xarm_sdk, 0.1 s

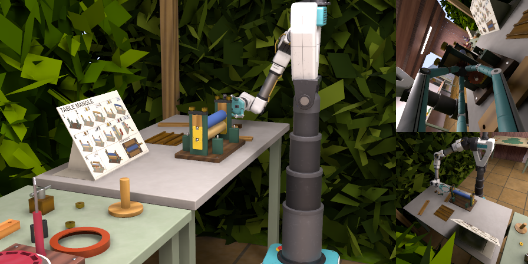R 394 -275 134, 7 100 0, 0 0 -100, 18, tips 0 -14 198, 13 8 198, -15 8 198. Base. Camera -251 2086 634, 31 -92 -24, -95 -31 -1
arm.set_servo_cartesian([393.9, -275.4, 133.8, -90.1, -0.1, -4.3])
arm.set_gripper_position(88)
arm.move_thumb(0.0, -13.9, 197.5)
arm.move_index(13.1, 8.2, 198.5)
arm.move_middle(-15.2, 7.6, 198.3)
base.move(0.0, 0.0, 0.0)

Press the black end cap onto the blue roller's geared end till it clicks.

arm.set_servo_cartesian([394.4, -272.4, 133.3, -90.1, 0.0, -4.3])
arm.set_gripper_position(19)
arm.move_thumb(0.0, -8.9, 196.5)
arm.move_index(5.1, 4.2, 196.5)
arm.move_middle(-7.2, 2.6, 196.3)
base.move(0.0, -0.1, 0.0)
